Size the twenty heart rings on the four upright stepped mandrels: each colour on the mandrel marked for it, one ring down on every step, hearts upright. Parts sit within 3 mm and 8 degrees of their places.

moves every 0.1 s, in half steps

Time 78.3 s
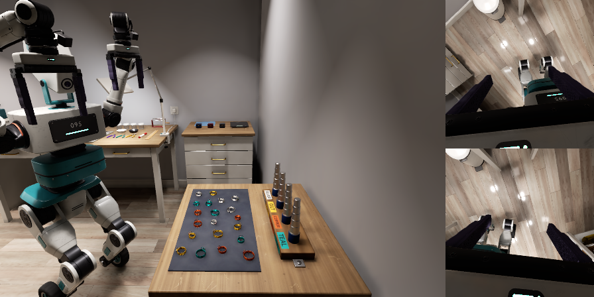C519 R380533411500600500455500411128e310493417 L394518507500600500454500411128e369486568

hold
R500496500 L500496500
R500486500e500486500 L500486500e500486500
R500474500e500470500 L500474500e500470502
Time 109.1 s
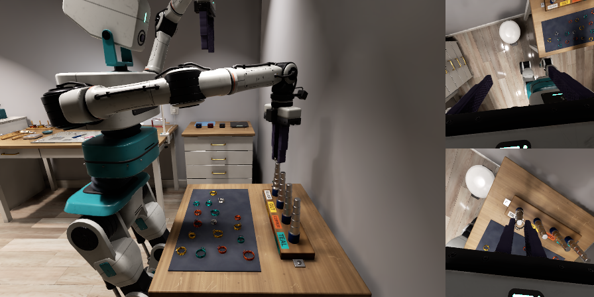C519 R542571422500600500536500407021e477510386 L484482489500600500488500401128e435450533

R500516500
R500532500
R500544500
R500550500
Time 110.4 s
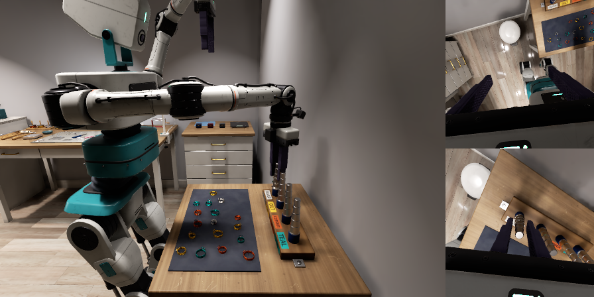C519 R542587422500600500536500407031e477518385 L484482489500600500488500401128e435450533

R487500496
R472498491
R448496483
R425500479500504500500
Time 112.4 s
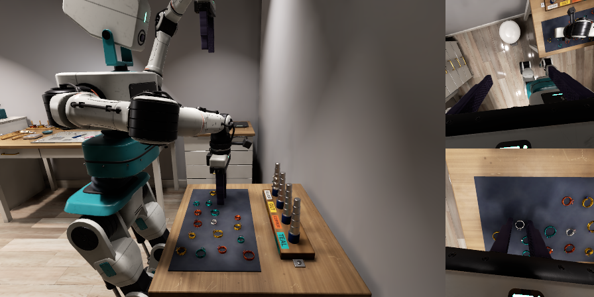C519 R495607420500600500484500401031e467523353 L484482489500600500488500401128e435450533

hold
hold
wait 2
R500498500
R500486500
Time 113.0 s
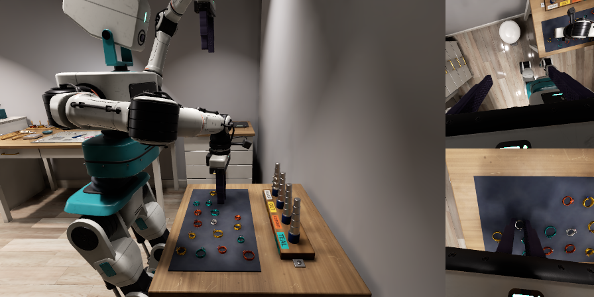C519 R495607420500600500484500401020e467523353 L484482489500600500488500401128e435450533

R502466500e498476498
R512438500500498500500e498462498
R525416502500494500500e501460506
R545410502500492502500e504462513
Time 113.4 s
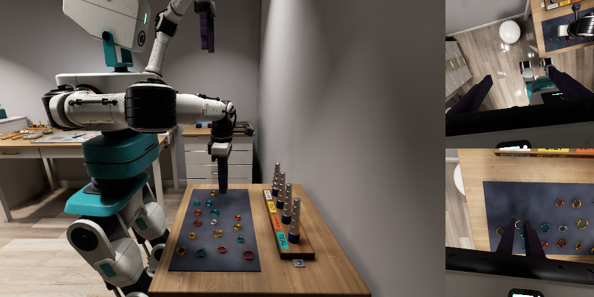C519 R498594420500600500486500401020e466516353 L484482489500600500488500401128e435451533

R564416503500492502500e511460528
R578426504500494500500e515470536
R589434506500494498500e518478545
R594448505500492498500e523482559
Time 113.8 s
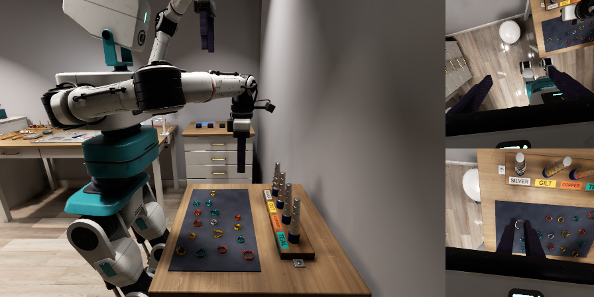C519 R514577421499600501492500400020e470509361 L484482489500600500488500401128e435450533

R600460504500492498500
R600476504500494498500
R594488505497496496500
R574498503497496496500
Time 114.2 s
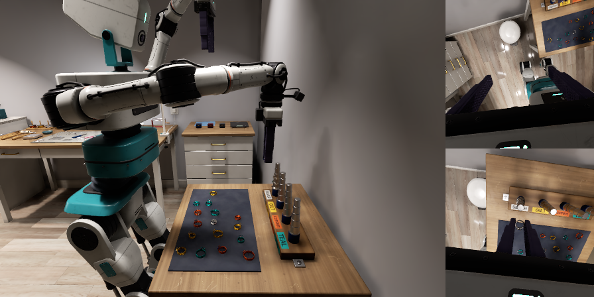C519 R536571422498600501497501400020e475509379 L484482489500600500488500401128e435450533

R549504503
R524506500499498496500
R508504499
hold
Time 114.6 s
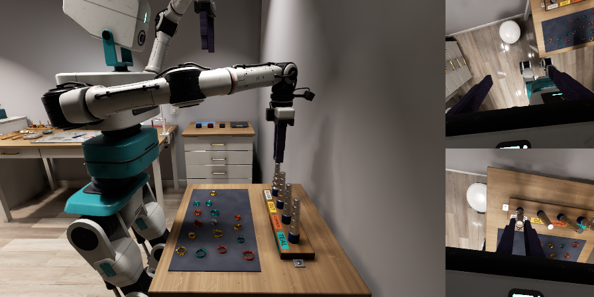C519 R542571422500600500499500400020e476510386 L484482489500600500488500401128e435450533

hold
R502508500
R500516500
R500528500
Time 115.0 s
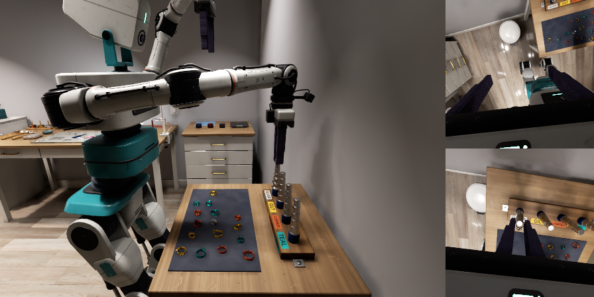C519 R542572422500600500498500400020e477511386 L484482489500600500488500401128e435450533

R500534500
R500534500
R500528500
R500520500
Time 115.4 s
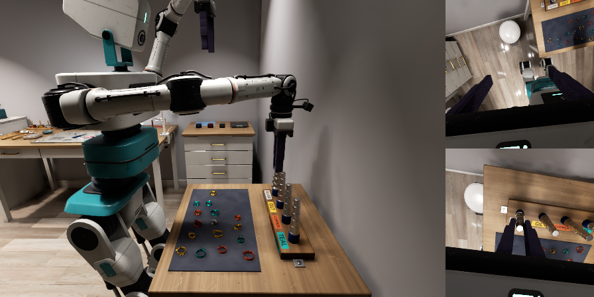C519 R542580422500600500498500400020e477515385 L484482489500600500488500401128e435450533

R500516500500500500511
hold
hold
hold
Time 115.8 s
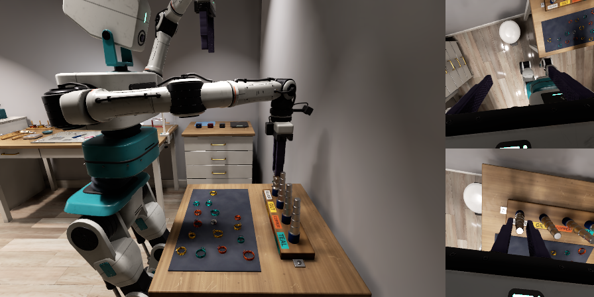C519 R542582422500600500498500400031e477516385 L484482489500600500488500401128e435450533

R500500500
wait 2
R482498499e495488474
R461496499500498500497
R435500489500488500500
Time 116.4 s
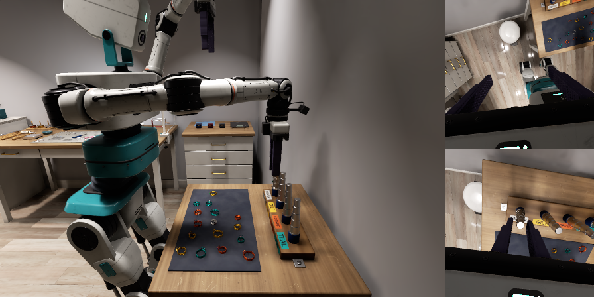C519 R538582422501600500499500400031e476514379 L484482489500600499488499401128e435450533

R415506479500470502500
R417512466500440502500
R425518459500414502500e470502422
R431524454499402504500e467506429
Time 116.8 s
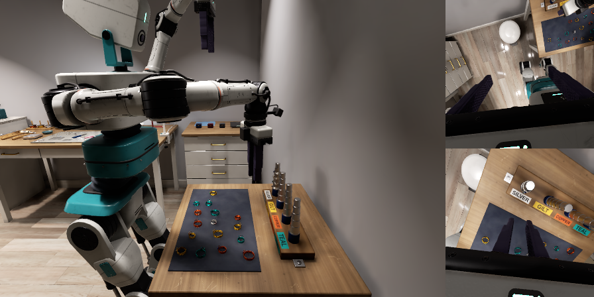C519 R521584415501600500540499409028e470514359 L484482489500600499488499401128e435451533

R434526451499398504500e466510435
R438530448500400502500
R439530446500400502500
R440532448498400502500
